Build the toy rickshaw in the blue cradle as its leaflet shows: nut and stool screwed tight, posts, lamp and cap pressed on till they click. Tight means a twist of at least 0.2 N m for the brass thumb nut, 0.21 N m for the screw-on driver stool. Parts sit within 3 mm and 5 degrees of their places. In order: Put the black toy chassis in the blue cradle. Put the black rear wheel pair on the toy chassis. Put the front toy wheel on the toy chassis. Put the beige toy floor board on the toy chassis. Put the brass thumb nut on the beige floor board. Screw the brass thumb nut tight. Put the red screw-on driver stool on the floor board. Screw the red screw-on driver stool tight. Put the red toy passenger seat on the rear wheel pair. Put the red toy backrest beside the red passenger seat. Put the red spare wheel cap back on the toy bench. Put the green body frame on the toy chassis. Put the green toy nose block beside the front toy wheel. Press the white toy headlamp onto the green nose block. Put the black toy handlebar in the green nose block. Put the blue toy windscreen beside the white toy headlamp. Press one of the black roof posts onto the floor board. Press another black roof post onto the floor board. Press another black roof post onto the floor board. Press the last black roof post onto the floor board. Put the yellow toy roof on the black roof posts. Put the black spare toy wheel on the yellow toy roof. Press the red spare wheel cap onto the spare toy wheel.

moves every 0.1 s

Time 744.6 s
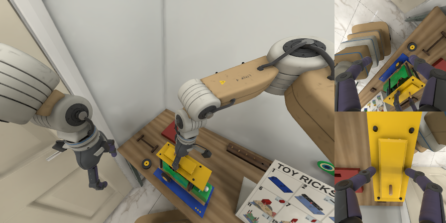C542 R515614304499600500437500422059t500462645i500538646e564522307 L453594288500600500498500600075t500546646i500454647e402505279 E493541

R501478498t500497501i500502501
R502471497500496500500e503474491
R507467495499488499500t500501500i500498500e507467487
R512464491500478499500e514468486 L500499499
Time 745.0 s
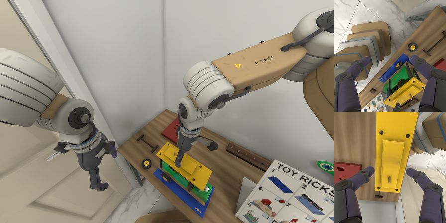C542 R516602303500600500446500416062t500461646i500539647e566512304 L453595288500600500498500600075t500546646i500454647e403506280 E493541

R518461489500467500500e521471485
R522460487500460500500
R522462486500459499500
R520467487500463499500
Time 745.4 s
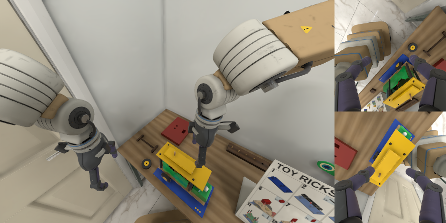C542 R525586298500600501498501400061t500461646i500539647e575501297 L453595288500600500498500600075t500546646i500454647e402506280 E493541

R515475490499472499500
R509484494499483499500
R504492497499492499500
hold
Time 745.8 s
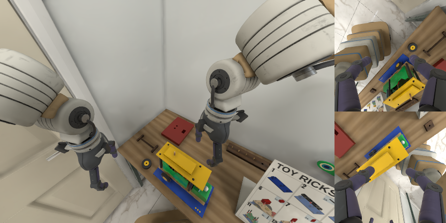C542 R528581296501600500519500402061t500461646i500539647e581497293 L453595288500600500498500600075t500546646i500454647e402506280 E493541

R500499499500500500500
hold
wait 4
L500499498
hold
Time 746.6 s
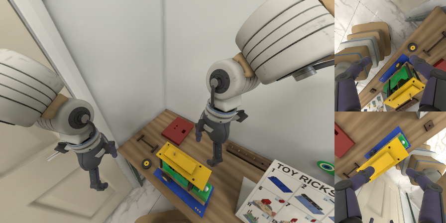C542 R528581296500600500519500402061t500461646i500539647e581497293 L453595288500600500498500600075t500546646i500454647e402506280 E493541

hold
L500499499
B497498494
B491494483
B483488468
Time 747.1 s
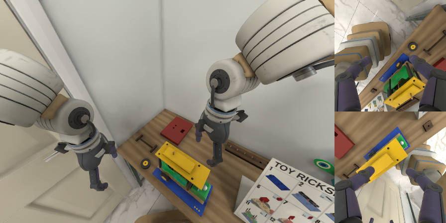C542 R528581295501600500519500402061t500461646i500539647e582497292 L453595288501600500498501600076t500546646i500454647e403506279 E493541

B475484454
R504499497 B468480441
B462477432
B459474425
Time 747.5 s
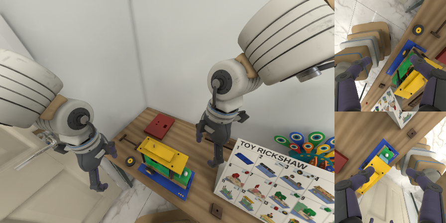C542 R528581295501600500519500402061t500461646i500539647e581496292 L453595287500600500498500600076t500546646i500454647e403506280 E493541

B458474423
B458475423
B460476428
B464477435
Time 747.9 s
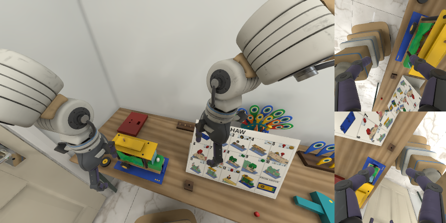C542 R528581296500600500519500402061t500461646i500539647e580497293 L452595288500600500498500600076t500546646i500454647e402506280 E493541

B470481445
B476485456
B485490471
B493495486
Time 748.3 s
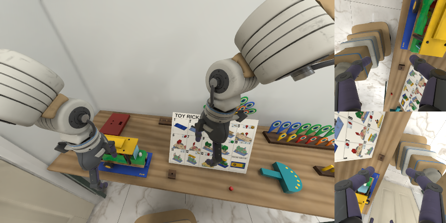C541 R527581296500600500519500402061t500461646i500539647e579497294 L452595289500600500498500600076t500546646i500454647e401506281 E493541

hold
hold
hold
hold
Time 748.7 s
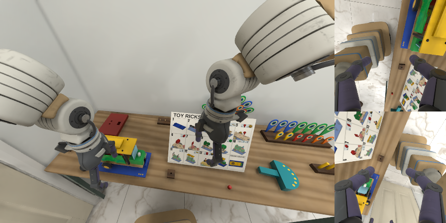C542 R528581296501600500519500402061t500461646i500539647e581497293 L453595288500600500498500600076t500546646i500454647e403506280 E493541

hold
hold
hold
L492500502500497500500
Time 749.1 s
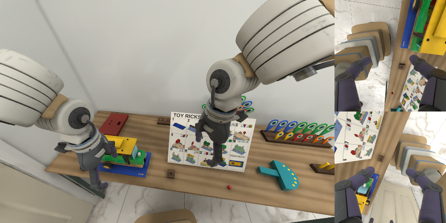C542 R528581296500600500519500402061t500461646i500539647e581497293 L453595288500600500498500600076t500546646i500454647e402506280 E493541

L482500507500493500500
L467502513500487500500e475503488
L456503518500482500500e470501482
L447504522500478500500e467505480
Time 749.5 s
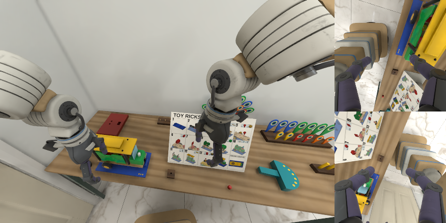C542 R528581296500600500519500402061t500461646i500539647e581497293 L441596293501600499481501598076t500546646i500454647e393507276 E493541

L444504524501477501500
L442504524501477501500
L442504524501477501500
L445507523500478501500
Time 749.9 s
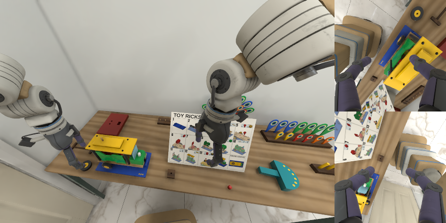C542 R528581296500600500519500402061t500461646i500539647e581497293 L418598304501600500451501587076t500546646i500454647e380512268 E493541

L449512522500480501500
L457524519501485502500
L466536515501490502500
L474548511
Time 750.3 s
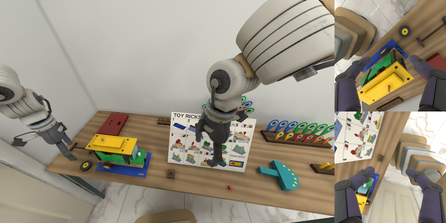C542 R528581296500600500519500402061t500461646i500539647e581497293 L400608312501600499433501574076t500546646i500454647e376520268 E493541

L480554509
L483557508
L484557508e501539511
L484555507e504541510
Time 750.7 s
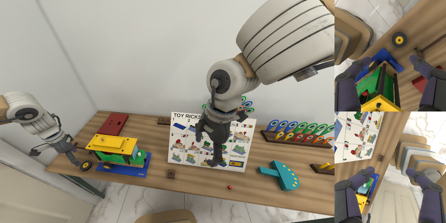C542 R528581296501600500519500402061t500461646i500539647e581497293 L392631316500600499432501573076t500546646i500454647e376534272 E493541

L485552506
L489540505
L494525504
L498511502
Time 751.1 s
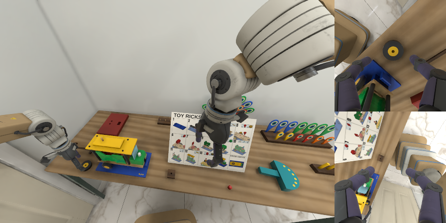C542 R528581296501600500519500402061t500461646i500539647e581497293 L386649318500600499432501573076t500546646i500454647e379545275 E493541

L501503500
hold
hold
hold
hold
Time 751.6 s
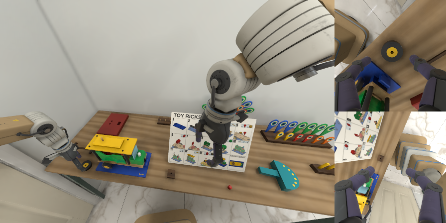C542 R528581296501600500519500402061t500461646i500539647e581497293 L386650319500600500432500574076t500546646i500454647e379546275 E493541

L502498499
L503498499
hold
hold
hold
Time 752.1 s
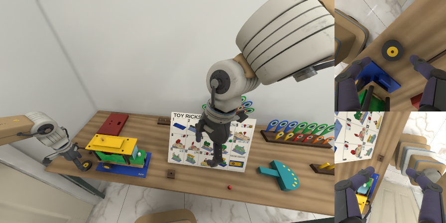C542 R528581296501600500519500402061t500461646i500539647e581497293 L386650319500600500432500574076t500546646i500454647e379546275 E493541

L500503500
L499508501
L498514501
L498516501
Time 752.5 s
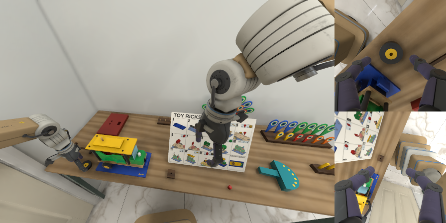C542 R528581296501600500519500402061t500461646i500539647e581497293 L386655319500600499432501574076t500546646i500454647e380549276 E493541

L499516500
L500513499
L501509499
L501505499
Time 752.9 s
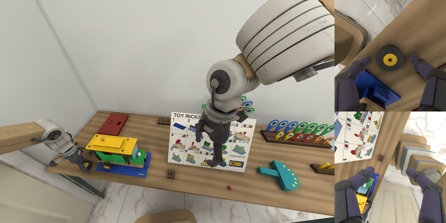C542 R528581296501600500519500402061t500461646i500539647e581497293 L385660320500600499432501574076t500546646i500454647e382553278 E493541

L501501499
hold
hold
L501498499501499500500
Lt500495500i500505500
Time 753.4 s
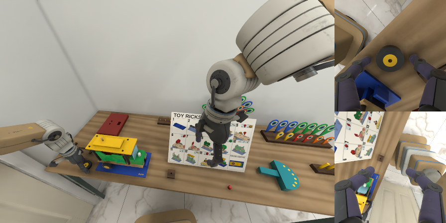C542 R528581296501600500519500402061t500461646i500539647e581497293 L385661320500600500432500573076t500546646i500454647e382554277 E493541

hold
hold
Lt500496500i500505500
Lt500495500i500505500
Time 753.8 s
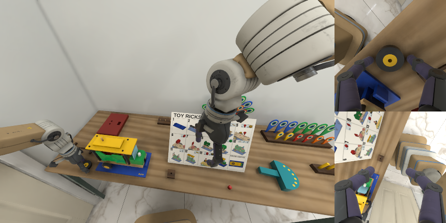C542 R528581296501600500519500402061t500461646i500539647e581497293 L385661320500600500432500573064t500540646i500460647e382554277 E493541

Li500505500
Lt500495500i500505500
Lt500495500i500505500
Lt500495500i500505500
Lt500499500i500501500
Lt500487497i500520495
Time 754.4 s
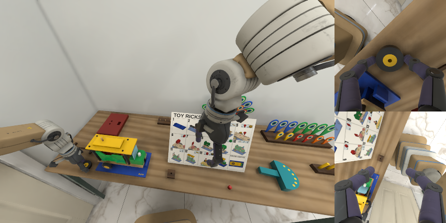C542 R528581296501600500519500402061t500461646i500539647e581497293 L385661320500600500432500573053t500535646i500465647e382554277 E493541

Lt500473491i500539485
Lt500464485i500551475
Li500549476
Lt500464485i500550475
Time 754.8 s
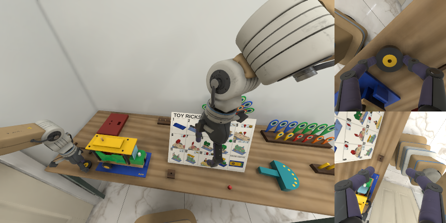C542 R528581296501600500519500402061t500461646i500539647e581497293 L385661320500600500432500573048t500531645i500467646e382554277 E493541

Lt500465486
Li500551475
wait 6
L501493499
L501487499
L502475499
L504465499
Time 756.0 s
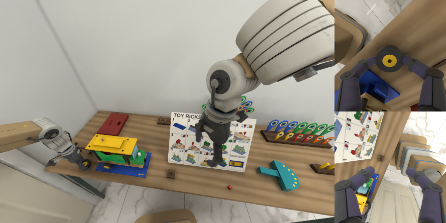C542 R528581296501600500519500402061t500461646i500539647e581497293 L385656320500600500432500573048t500531645i500467646e380551276 E493541

L508453501
L511446501
L513440501
L514438501e501464498
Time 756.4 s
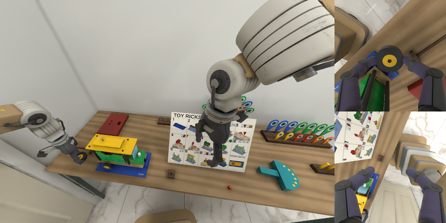C542 R528581296501600500519500402061t500461646i500539647e581497293 L389635321500600501432499573048t500531645i500467646e377538274 E493541

L514437502
L515437502
L515438502499501500500e513463501
L517440502499502500500e519458502
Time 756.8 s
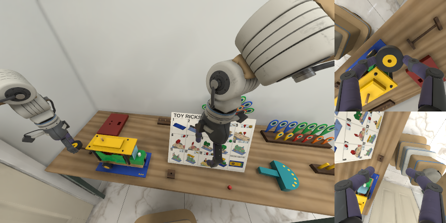C542 R528582296501600500519500402061t500461646i500539647e581497293 L394611322500600501432499573048t500531645i500467646e378524272 E493541

L523447503499509500500e524460504
L530460505499516500500e526471509
L540480508499522501500
L548496510499524501500
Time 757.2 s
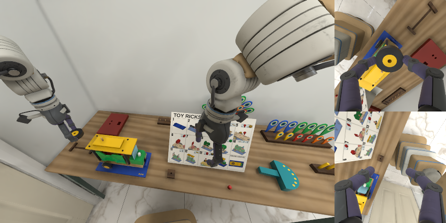C542 R528581296501600500519500402061t500461646i500539647e581497293 L406594324499600501448499585048t500531645i500467646e387511274 E493541

L547511509499518500500
L543517508500510499500
L529516505500503499500
L516511502
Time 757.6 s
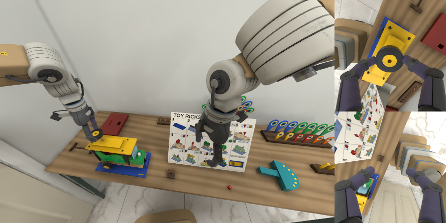C542 R528581296501600500519500402061t500461646i500539647e581497293 L422600327499600500464500593048t500531645i500467646e397514282 E493541

L506505500
hold
L500499498
hold
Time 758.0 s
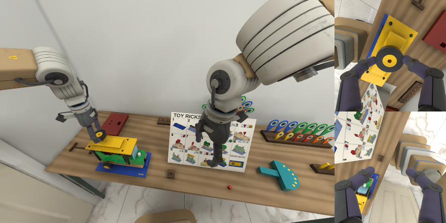C542 R528581296501600500519500402061t500461646i500539647e581497293 L424602328500600500463500593048t500531645i500467646e398515283 E493541

hold
L500500499
L499501499
L499503500
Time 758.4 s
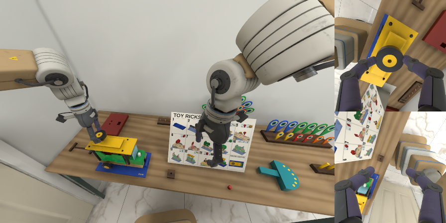C542 R528581296500600500519500402061t500461646i500539647e581497293 L423602328500600500463500593048t500531645i500467646e397515283 E493541

L499503500
L499504500500501499500
L499504499
L500504499500500500500
